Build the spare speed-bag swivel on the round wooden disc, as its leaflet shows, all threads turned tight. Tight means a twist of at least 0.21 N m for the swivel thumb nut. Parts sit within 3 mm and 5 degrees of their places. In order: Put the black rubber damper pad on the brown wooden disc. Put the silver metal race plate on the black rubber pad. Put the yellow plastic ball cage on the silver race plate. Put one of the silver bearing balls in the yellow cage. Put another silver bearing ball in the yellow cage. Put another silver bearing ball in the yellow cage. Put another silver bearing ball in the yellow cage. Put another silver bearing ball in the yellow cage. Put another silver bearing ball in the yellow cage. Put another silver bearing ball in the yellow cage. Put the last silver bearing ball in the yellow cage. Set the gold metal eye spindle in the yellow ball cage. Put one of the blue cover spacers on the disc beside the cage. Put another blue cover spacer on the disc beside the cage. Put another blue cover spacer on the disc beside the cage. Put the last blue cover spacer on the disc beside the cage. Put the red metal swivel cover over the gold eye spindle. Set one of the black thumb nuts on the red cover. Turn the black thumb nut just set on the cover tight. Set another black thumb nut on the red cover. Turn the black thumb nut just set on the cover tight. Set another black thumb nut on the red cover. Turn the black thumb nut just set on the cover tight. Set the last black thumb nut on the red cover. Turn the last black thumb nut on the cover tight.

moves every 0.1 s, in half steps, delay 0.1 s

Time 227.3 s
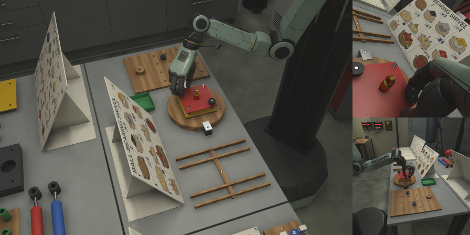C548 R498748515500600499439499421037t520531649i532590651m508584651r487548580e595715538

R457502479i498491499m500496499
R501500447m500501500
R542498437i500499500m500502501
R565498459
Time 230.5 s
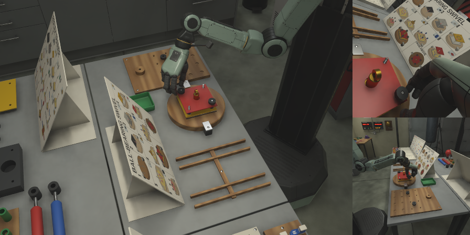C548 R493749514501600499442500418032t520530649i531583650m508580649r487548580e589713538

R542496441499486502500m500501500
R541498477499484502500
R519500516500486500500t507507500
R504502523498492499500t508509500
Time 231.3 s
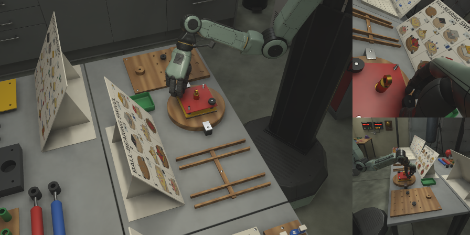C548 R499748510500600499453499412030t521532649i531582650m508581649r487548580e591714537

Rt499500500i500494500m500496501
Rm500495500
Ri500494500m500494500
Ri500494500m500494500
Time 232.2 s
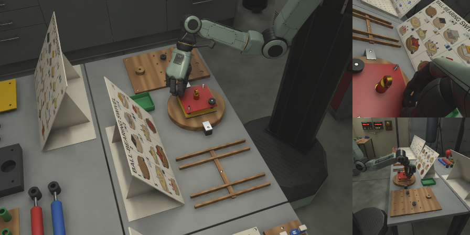C548 R499748510500600499453499412020t521534648i531574650m508574650r487549577e591714537

R500500500500504500500i498486495m500487494r500500497
R498500499500526500500t501520494i498489497m500490496r500500497
R498500499500552500500t501518495i498490497r500500497
R499500502502564501500t502520494r500501497
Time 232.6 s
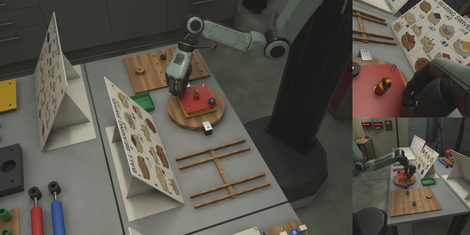C548 R499748510501600499436500423019t518535648i531572650m509575650r487549573e596716537

R499500502502566501500t505523493i498490497m499487495r500501497
R497500503499568502500t508526491i498489496m498484493r500501497
R498500506499568502500t510527491m498483493r500501497
R499500504502566501500
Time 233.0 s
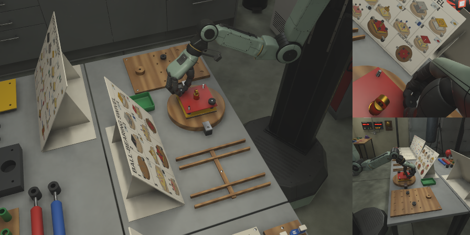C548 R499748510500600499407500464017t514537647i532570649m508575650r487550570e607718534

R497500503502564501500t513525492i496490496r500501498
R499500504502564501500
R499500504502558501500t514526492r500501499
R498500506502534501500
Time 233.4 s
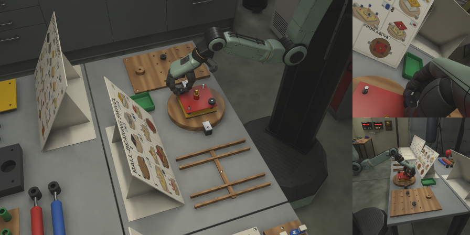C548 R499748509499600499400499509017t514536648i531570649m507575650r487551568e609719532

Rt515526491
R500500506
Rt516527491i497489496
hold
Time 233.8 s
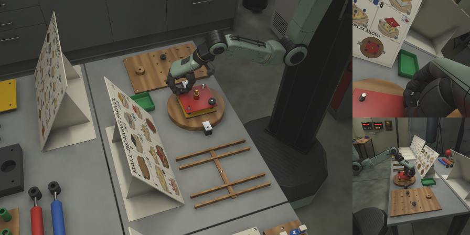C548 R499748509499600500401499513017t515536648i531570649m507575650r487551567e609719532

R499500502500500500500
Rt517527491
R499500502
hold
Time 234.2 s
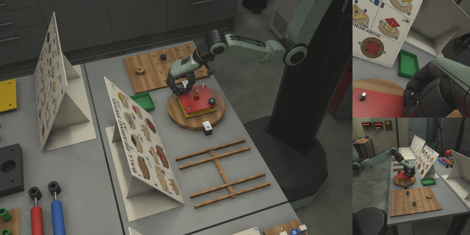C548 R499748509499600499401499512018t517536648i531570649m507575650r487551567e609719532

R500500500500500500500
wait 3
Rt513523493i497490496m500486494
Rt506510498i499496499m500494498
Rt500499500i500501500m499500500
Rm500501500
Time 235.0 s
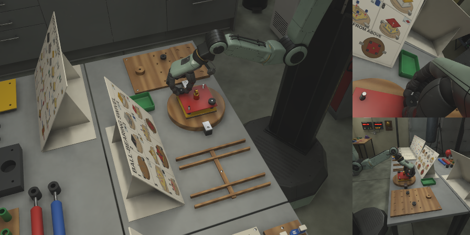C548 R499748509499600499401499511019t516535648i531571650m507576650r487551567e609719532

Ri500501500
Rt501500500i500501500m500501500
Rt501498500i500502500m500502500
Rt502495500i500508500m500506500r500499502
Rt503494500i500510500m501506499r500499506
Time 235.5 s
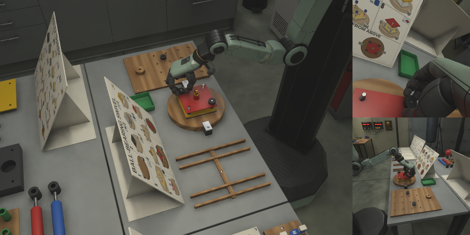C548 R499748509499600499401499512026t517532648i532575650m507579650r487551568e609719532

Rt503495500i499509500m501504499r500497508
Rt503497501i499503501m501500500r500498508
R499500502501482498500i499500500r500499506
R500500504501456498500t502499501r500500504
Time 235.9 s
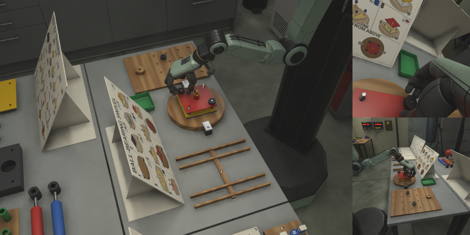C548 R499748509500600500400500506036t521528649i531583650m508582650r487548577e609719532

R500502504500442500500
R499502504500438500500
R499502502500436500500t499501500
R499502502498434499500t498501500
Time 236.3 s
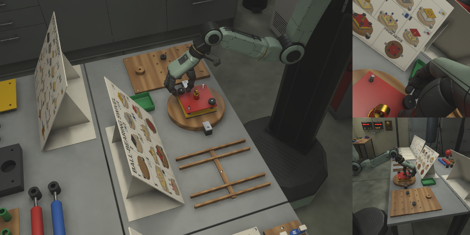C548 R499748510500600500408500460035t522528649i530582650m508582650r487549579e606718534

R499502502498434499500t497501500
R499502502497434501500t497501500
R499502502500434500500
R499502502500440500500t498500500
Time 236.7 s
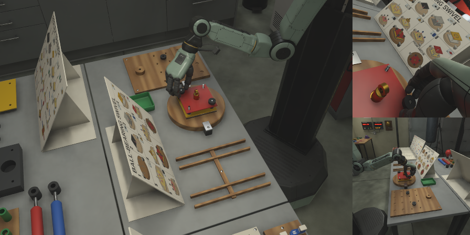C548 R499748510500600500439500420033t520530649i530582650m508582650r487549579e596716537

R498502499498464499500t498500500
hold
Rt500501500
R502500501500500500500
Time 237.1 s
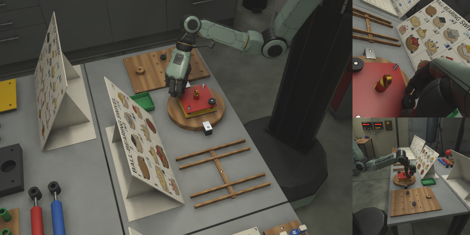C548 R499748510500600499453499412033t518530649i530582650m508582650r487549579e591714537

hold
R500500500t501502500m500498500
Rt501506500i500496501m500495500
Rm500495500
Rt500501500i500495500m500494500
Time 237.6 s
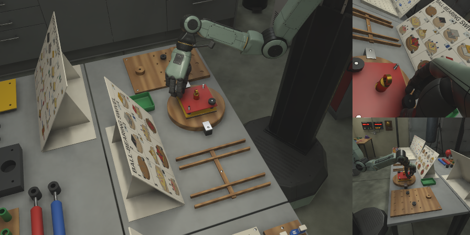C548 R499748510500600499453499412028t519532649i531581650m508579650r487549579e591714537

Ri500493500m500494500
Ri500493499m500499499
Ri500494499m500500499
Rt501512497m500495498r500500499
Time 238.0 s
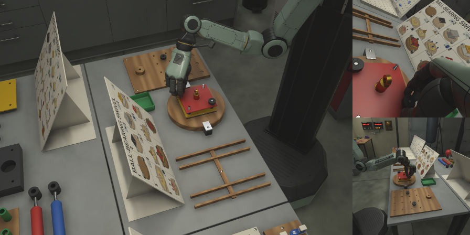C548 R499748510500600499453499412024t519532649i531574650m508576650r487549579e591714537

Rt503523494i499492497m499489497r500500497
Rt504531490i498488496m499485495r500500496
R503500499500504500500i498487495m499486494
R501500498500526500500i497486495m500486494r500500497
R501500498500552500500t506529490r500500497
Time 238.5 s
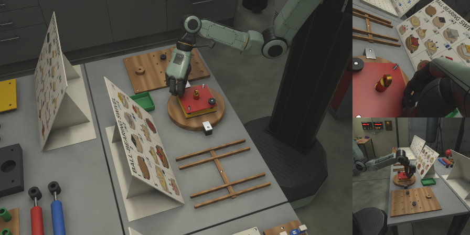C548 R499748510500600500449500414020t517535649i531574650m508573650r487549575e593715537

R503500499500564500500r500500497
R500500500500568500500t512529490r500501497
R499500502500570500500t515528491m498485494r500501497
R499500504499568502500
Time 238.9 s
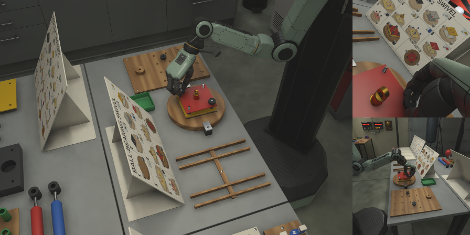C548 R499748510501600500415500447017t510537647i531571649m509575650r487549572e604718535

R499500504501566503500t518527491m498483493r500501497
R499500502500566500500
R501500498500566500500
R502500494502556501500t519526491i497485494m500490495r500502499
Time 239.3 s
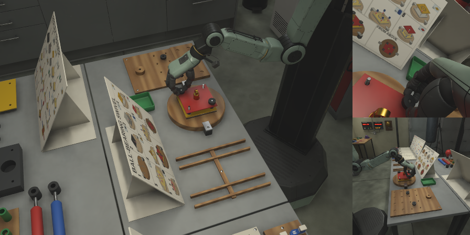C548 R499749511500600499400500494014t510539647i532574650m507570649r487550568e609719533

R502498494502532501500
Rt522526491i496484494
R500498496
hold
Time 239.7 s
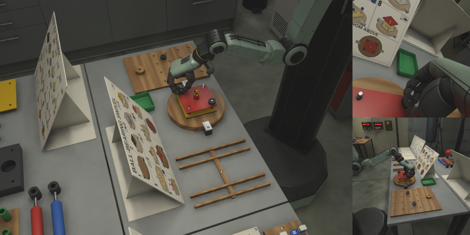C548 R499749511499600500401499513014t510539647i532574649m507570649r487552568e609719532

R501500498500500500500t523526491
hold
hold
hold
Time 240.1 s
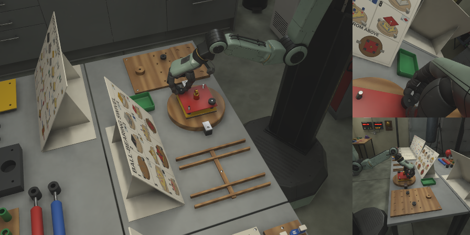C548 R499749511499600500401499512014t511539647i532574650m507570649r487552568e609719532

Rt514520494i497487496m500492497
Rt506507499i499496499m500497499
Rt500499500i500501500m500501500
R501500498
Rt501499500
Rt502499500i499501500m500501500
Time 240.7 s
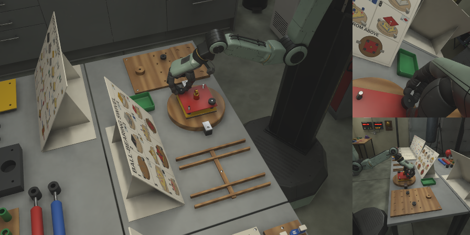C548 R499748511499600500401499513018t509537647i532576650m507572649r487552568e609719532

Rt502497500i500503500m500503500
Rt505493501i499507500m500509500r500498503
Rt508488501i499511499m500514500r500497507
Rt510488502i499508500r500497508
Rt510490501i499503500m501505501r500498508
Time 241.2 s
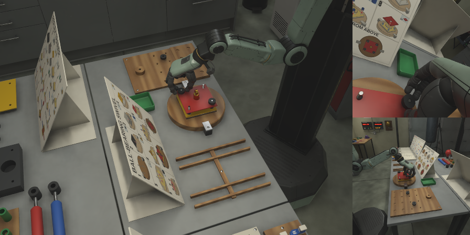C548 R499748511499600500401499513036t515529648i531585650m507583649r487550572e609719532

Rt508494501
R501498498r500500503
R500480496500502500500r500500502
R497458501t498503500
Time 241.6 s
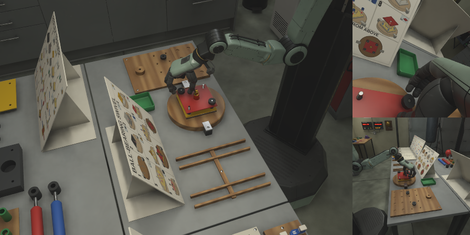C548 R499748510499600500401500513046t524521649i530586650m508586650r487548579e608719532

R492446525t496505500
R486448552501498498500t495505500
R478470577
R476496596500496500500
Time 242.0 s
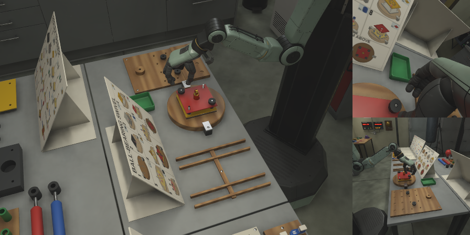C548 R497737518499600500401500513041t520526649i530586650m508586650r487548580e603718533

R474506599500496500500
R474506599500498500500
R474506599502498501500
R473508601502496501500
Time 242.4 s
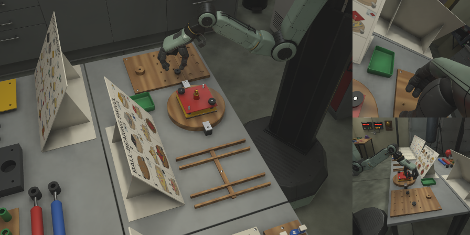C548 R491738541500600499401500510040t519526649i530586650m508586650r487548580e599717539

R473506601
R476508600500498500500
R474512599502496501500
R475518598
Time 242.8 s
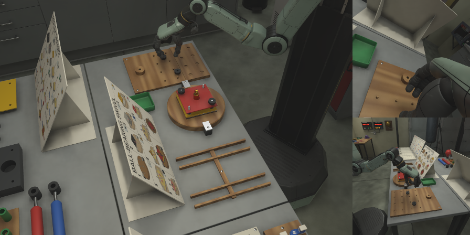C548 R485740563500600499400500507040t519526649i530586650m508586650r487548580e592714547

R479538586501498503500
R481556572499498502500
R490556543
R496548516502500501500
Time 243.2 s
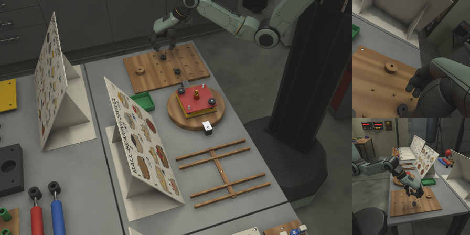C548 R481749582500600499400500505040t519526649i530586650m508586650r487548580e588712553

R500528500
R501508498
hold
hold
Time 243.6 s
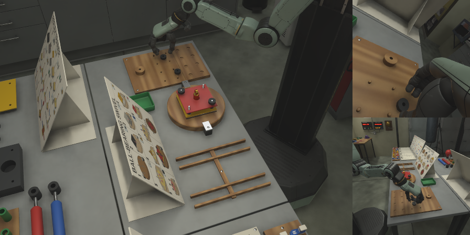C548 R480754582500600500400500505040t519526649i530586650m508586650r487548580e589712553

R501514498
R499528497
R498534499
R498530499
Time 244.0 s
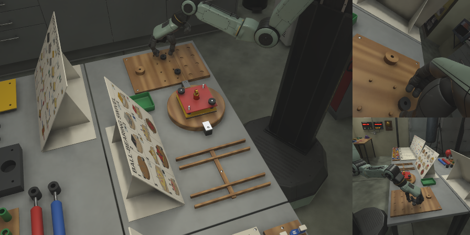C548 R480758582500600500400500505040t519526649i530586650m508586650r487548580e589712552

R500518500
hold
hold
hold
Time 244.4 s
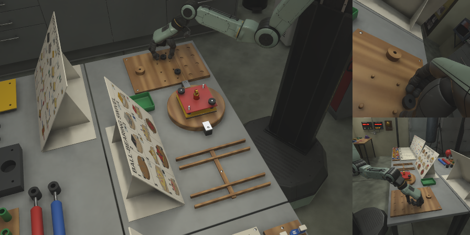C548 R480762582500600500400500505040t519526649i530586650m508586650r487548580e589712552

hold
Rt500502500i500499500m500498500
Rt500505500i500496500m500495500
Rt500505500i500496500m500495500
Rt500505500i500496500m500495500
Rt500505500i500496500m500495500
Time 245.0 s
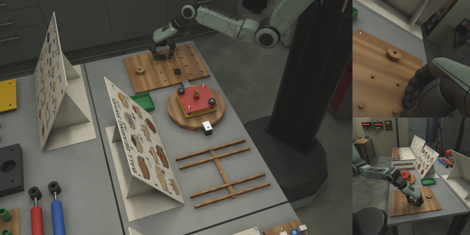C548 R480762582500600500400500505030t520531649i530582650m508580650r487548580e589712552

Rt500505500i500496500m500495500
Rt500505500i500496500m500494500
Rt500499500i500496500m500499500
Ri500496500
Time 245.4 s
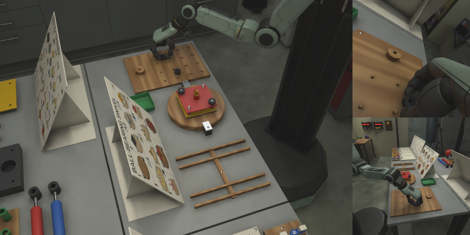C548 R480762582500600500400500505024t520534649i530577650m508577651r487548580e589712552

Rt500500499i500495500
Rt500503499i501500500m500498499
Rt500508498i500499499m500496498r500500499
Rt501512498i499498499m500494498r500500496
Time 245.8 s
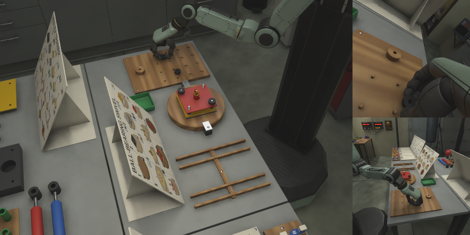C548 R480762582500600500400500505023t519534649i531576650m508576650r487548580e589712552

Ri499496499
R500498500r500500496
R500484500r500500497
R500464500m499494498r500500497
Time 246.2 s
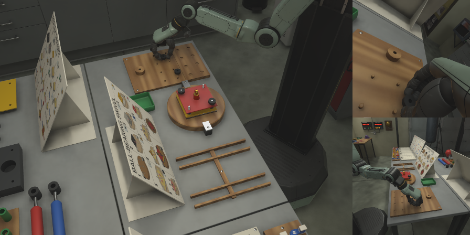C548 R480760582500600500400500505021t520535649i531576650m509576650r487548575e589712552

R501436496r500500497
R503416488r500501497
R509414467500502500500
R516424444t501511497i499495498r500501497
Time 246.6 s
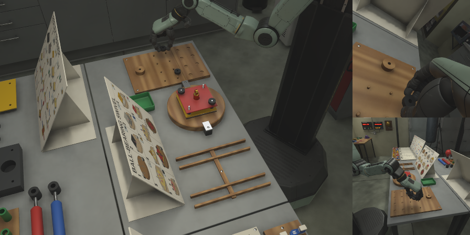C548 R481744579499600500400499506021t520535649i531576650m508576650r487549571e588712551

R522448421501504498500t501512496i499494498m500493497r500501497
R526470405499506497500t501513496
R529488399499506497500r500501498
R527498399498504499500r499502499
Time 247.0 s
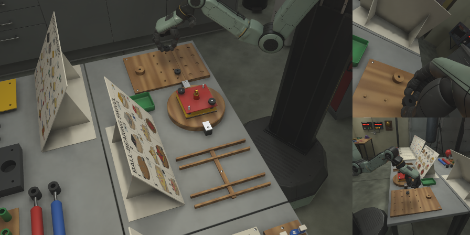C548 R486736559499600500401499510021t520535648i531575649m508576650r487550568e593715544

R529502399498504499500
R529500399500504500500
R529500399500504500500
R529502399499506497500
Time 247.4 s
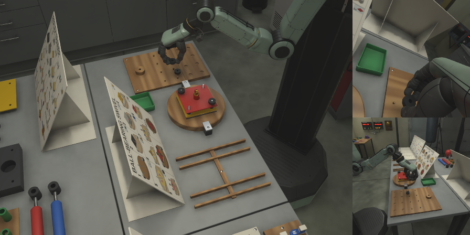C548 R493736537499600500401499514021t520535648i531575649m508576650r486552567e601717537

R527500399499506497500
R527500399498504499500
R529500399498504499500
R528500401498504499500
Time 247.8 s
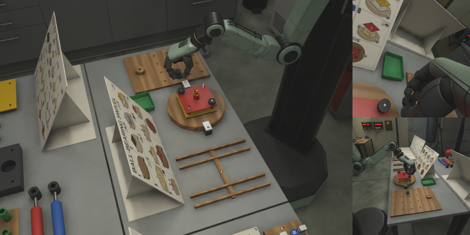C548 R499736514500600500402500518021t520535648i531575649m508576650r486552567e604718531

R528500401500504500500
R528502401500504500500
R523510413498504499500
R519520430
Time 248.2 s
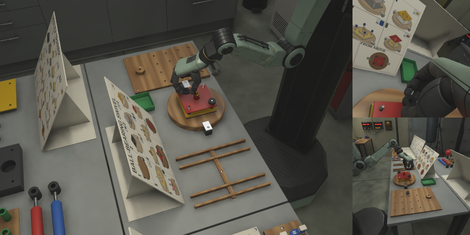C548 R505737493499600500402499522021t520535648i531575649m508576650r486552567e605717525

R512530458498502499500
R505532483
R501520498
Rt500508498i499496499m500495498
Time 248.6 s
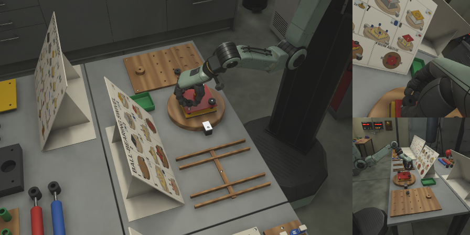C548 R506743487499600500403499523021t520535648i531575649m508576650r486552567e606718525

hold
R500500500
hold
R500504500
R499508502
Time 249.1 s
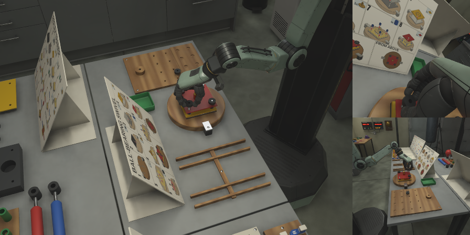C548 R506743487499600500403500523021t520535648i530575650m508576650r486552567e606718525

R499508502
R500508500
R500510500
R500510500
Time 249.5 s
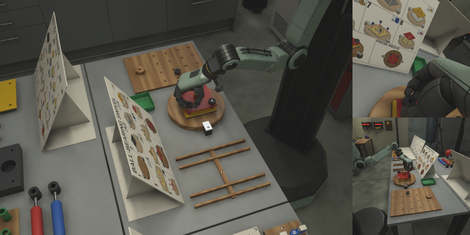C548 R506745487499600500403500523021t520535648i530575650m508576650r486552567e607718525

R500508500
R502508501
hold
R500502500
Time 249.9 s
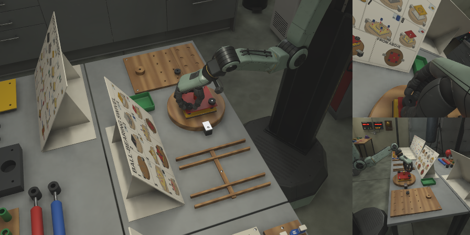C548 R506747487499600500403499523021t519535648i530575650m508576650r486552567e607718525

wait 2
Rt500507499i500497500m500496499
Rt500502500i500499500m500499500
Rt500499500i500501500m500501500
hold
Ri500501500m500501500
Rt500499500i500501500m500501500
Rt500497500i500504500m500503500
Rt500496500m500504500
Rt500498500r500499501
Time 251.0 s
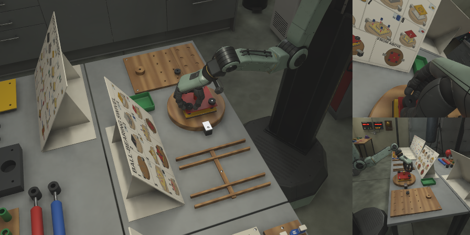C548 R506747487499600500403500523028t519532649i531579650m509579650r486552567e607718525

Rr500498506
R498500495i500501500r501497508
R493498467i500501500r501497508
R495498447r501499506
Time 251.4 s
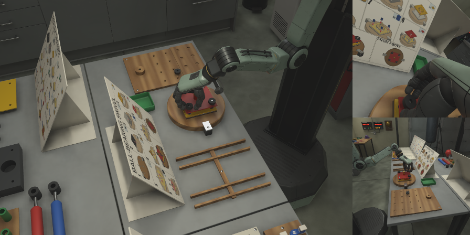C548 R506747486500600500403500523032t519530649i531581650m509582650r486549574e606718524

R518500475501500498500r500500504
R543500521
R536500561
R514504585m498490497r500500501
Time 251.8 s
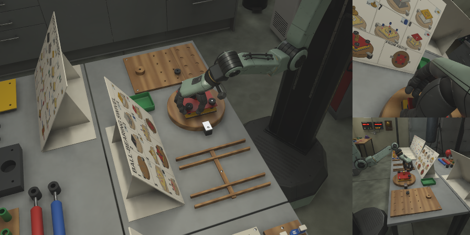C548 R510746483499600500402499522038t519530649i531581650m511594653r487549579e610719526

R485504567m497485496
R461504528i497490499
R452500475m500500501
R463500436i500499500m501502501
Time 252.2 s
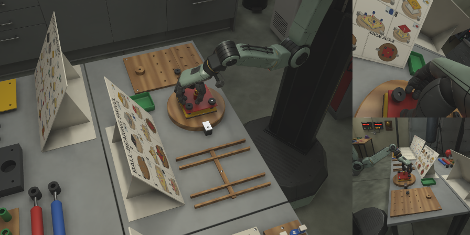C548 R505747493500600499403500522031t519530649i530581650m507580649r487549580e606718526

R494500427i501501500
R520498437t510509500
R542500480t505507499
R553500525t501502500
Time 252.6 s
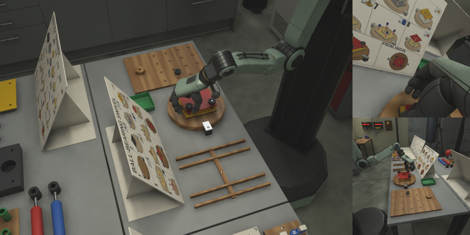C548 R505747480500600500403500522032t520530649i531582650m508582650r487549580e605717523

R535500563
R513504582t499499500m498490497
R485506565m498485496
R460504530i497490499m499495499
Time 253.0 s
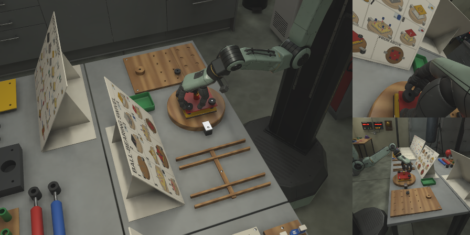C548 R510747492500600500402500522035t520531649i532588651m509583650r487549580e611719528

R452500475i499496499m500500501
R463500436i500499500m500502501
R494500427i500501500
R521498435t510509500
